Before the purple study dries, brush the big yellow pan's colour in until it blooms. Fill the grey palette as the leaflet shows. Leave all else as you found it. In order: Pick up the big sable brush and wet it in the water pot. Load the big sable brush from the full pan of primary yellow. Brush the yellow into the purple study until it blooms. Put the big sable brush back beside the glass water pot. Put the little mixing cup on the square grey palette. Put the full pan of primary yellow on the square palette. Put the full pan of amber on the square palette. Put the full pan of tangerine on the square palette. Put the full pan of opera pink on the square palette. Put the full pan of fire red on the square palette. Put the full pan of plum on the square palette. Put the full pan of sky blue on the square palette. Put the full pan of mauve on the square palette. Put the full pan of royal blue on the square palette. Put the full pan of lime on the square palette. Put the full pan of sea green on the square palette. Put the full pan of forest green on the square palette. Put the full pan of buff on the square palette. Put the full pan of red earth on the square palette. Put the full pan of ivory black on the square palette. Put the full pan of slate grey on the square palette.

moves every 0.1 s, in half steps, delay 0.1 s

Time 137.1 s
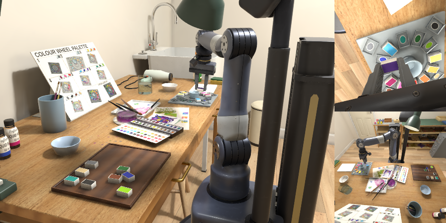C518 R541585582496599514406491532029e557524491

R529534531
R513528515
R505514507
hold
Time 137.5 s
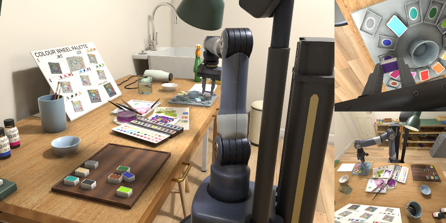C518 R549591590496599516406491533029e557524497

hold
hold
hold
R499500498
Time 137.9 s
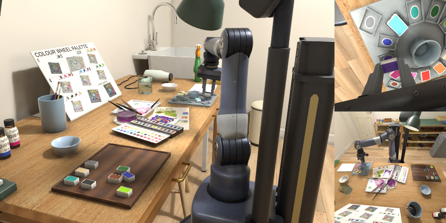C518 R549592590496599516406491533029e557524497

hold
hold
hold
R500508500
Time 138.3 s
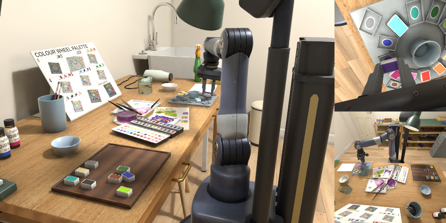C518 R549592590496599516406491533029e557524497

R501514502498498501500
R501514502
R500510500
R502506496
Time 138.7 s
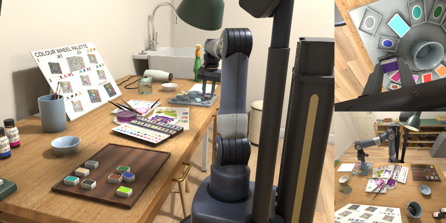C518 R549594590496599515406491532029e557524498

R503502493497502500500
R502502496489502498500
R500504500482500495500
R500506503482498495500
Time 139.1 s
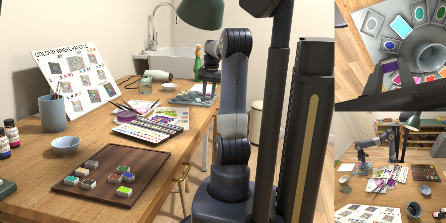C518 R549595589496599512406493533029e557524499

R500506503485500496500
R500504500492500499500
R500502500
R500500500500500500500
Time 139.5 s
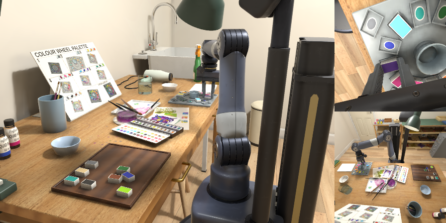C518 R549596590499600501406499533029e556525506

hold
R500500500500500500510
R500500500500500500506
hold
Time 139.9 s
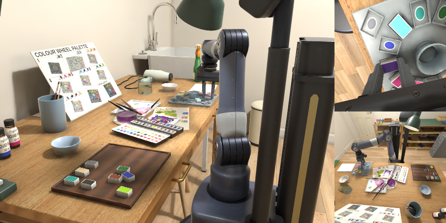C518 R549596590499600501406499533030e556525506

hold
R500496500
R499480498500506500500
R493460493500512500500
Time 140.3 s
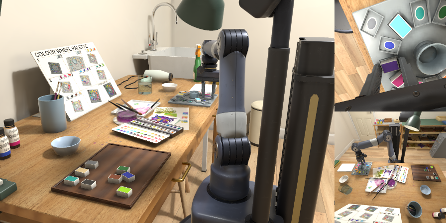C518 R549596590499600501406499533035e556525506

R475450478500522500500
R457452460500532500500
R440462442500532500500
R427476431499528498500
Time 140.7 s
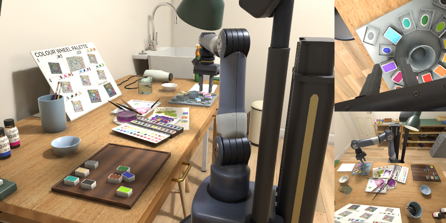C518 R544587585499600501412499548035e556525501

R421486426499526498500
R419494427500524500500
R421498426498524501500
R420500424498526501500
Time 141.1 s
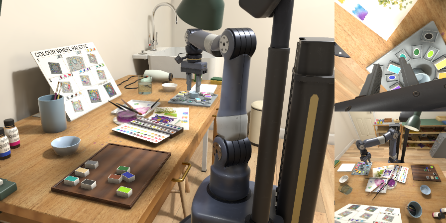C518 R528583569500600502424499565035e557524489

R421500426498526501500
R418500426498526501500
R421500426498528501500
R424500424500528500500
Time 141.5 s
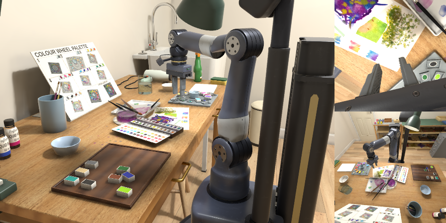C518 R510583553500600501438499579035e560524485

R426500420500528500500
R431502416498528501500
R435502411498530501500
R441500407498530501500
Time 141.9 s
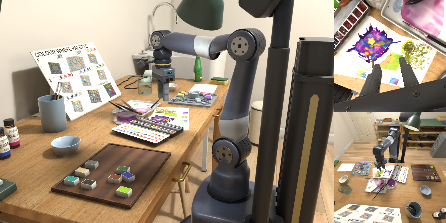C518 R495583535500600502456499590035e562524485

R448500405498530501500
R454500403498530501500
R461500400498530501500
R468500395498530501500
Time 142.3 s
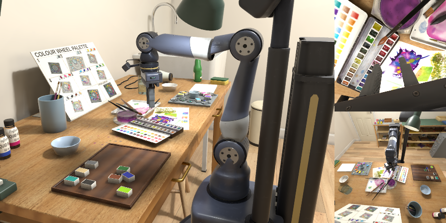C518 R483583514500600501478499598035e563524487

R474500394498528501500
R479502395498528501500
R487502392498530501500
R493500390498528501500
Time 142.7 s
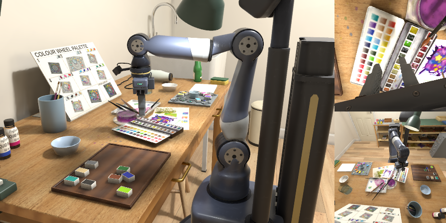C518 R478583492500600501500499600035e562524488

R496500390500528500500
R496500390499528498500
R498500389497528500500
R499500391498528501500
